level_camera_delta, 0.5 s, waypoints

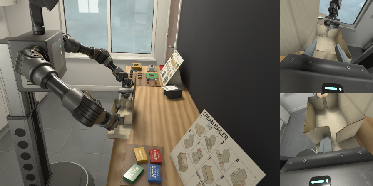R -116 714 1150, 6 50 86, 100 0 -7, 0. L -80 667 1341, -4 19 -98, -100 3 4, 61. Base. Camera 746, 2 41 91, 100 -4 0

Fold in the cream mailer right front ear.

R484500538500501500501 L498515503502500502503 B500500500
